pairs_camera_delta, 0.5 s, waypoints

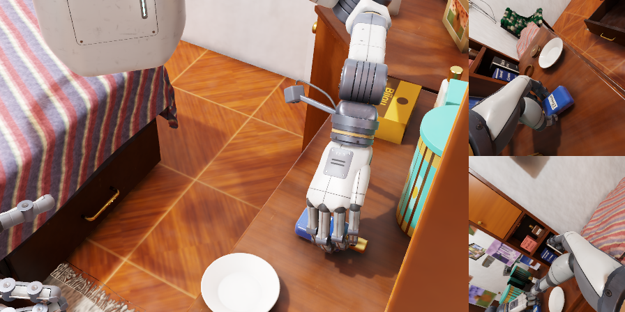R -188 92 572, 96 -20 18, 27 69 -67, 96, tips 15 -12 123, 21 106 124, 4 106 125, -13 107 122, -28 104 102. L 146 108 853, 18 77 61, 52 -60 61, 40, tips 16 -18 124, 21 -74 125, 4 -73 126, -13 -67 122, -28 -68 109. Camera 711, 0 -71 -71

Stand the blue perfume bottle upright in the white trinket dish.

R: position x=+0 y=+0 z=+0 | L: position x=-24 y=-20 z=-40 rotation rx=-11.0 ry=+11.9 rz=-8.2 grip=-14 thumb thumb_x=+0 thumb_y=-22 thumb_z=-5 index index_x=-1 index_y=+14 index_z=-3 middle middle_x=+0 middle_y=+9 middle_z=-2 ring ring_x=+0 ring_y=+1 ring_z=+0 little little_x=+0 little_y=+0 little_z=+0
